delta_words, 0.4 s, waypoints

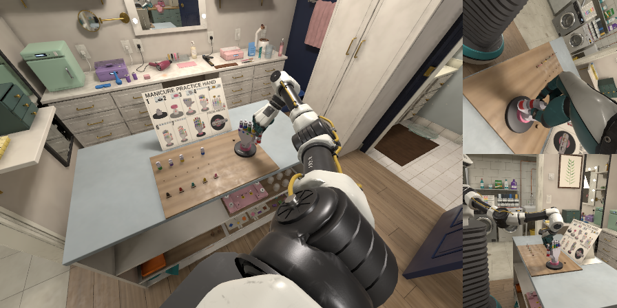R 138 518 622, -17 97 19, -71 2 -71, 6, tips 16 32 124, 16 61 126, 6 45 63, -10 44 56, -22 42 51. Base. Head -48 46. Camera 677, 1 73 68, 100 -1 0

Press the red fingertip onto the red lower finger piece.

R right 1 down 10 near 1 cw 3 close 6t503526489i506470486m500500500r500500500l500500500 B500500500 E501500
